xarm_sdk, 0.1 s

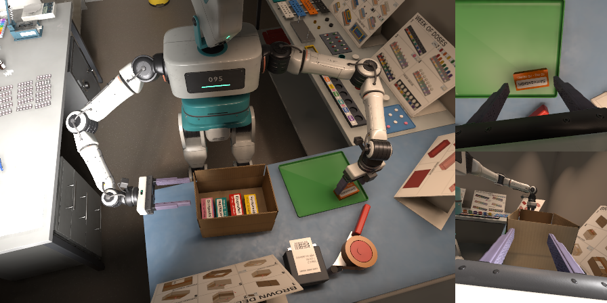R 444 -139 162, 2 100 0, 100 -2 -1, 76. L 448 485 64, 0 0 -100, -27 96 0, 101. Base. Camera 886 -30 1086, -54 5 -84, 11 99 -1
right.set_servo_cartesian([443.7, -138.6, 161.7, -128.7, -89.6, 37.7])
right.set_gripper_position(504)
left.set_servo_cartesian([447.6, 485.3, 63.8, 179.9, -0.2, -164.2])
left.set_gripper_position(673)
base.move(0.0, 0.0, 0.0)

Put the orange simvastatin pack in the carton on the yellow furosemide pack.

right.set_servo_cartesian([443.4, -138.7, 161.6, -126.3, -89.6, 35.4])
left.set_servo_cartesian([447.7, 485.1, 43.1, 179.9, -0.1, -164.2])
base.move(0.1, 0.0, 0.0)
